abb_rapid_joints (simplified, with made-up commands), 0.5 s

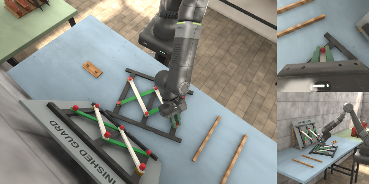R joints -27 45 86 62 25 93, 565 313 893, 33 58 -74, 87 -49 0, 16. Torso joints 456. Camera 794 208 1564, -37 -17 -91, -52 85 5
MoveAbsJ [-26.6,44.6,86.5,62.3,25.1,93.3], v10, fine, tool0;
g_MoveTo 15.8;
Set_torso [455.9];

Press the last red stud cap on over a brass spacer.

MoveAbsJ [-26.9,43.5,86.6,60.0,25.4,95.9], v20, fine, tool0;
g_MoveTo 29.8;
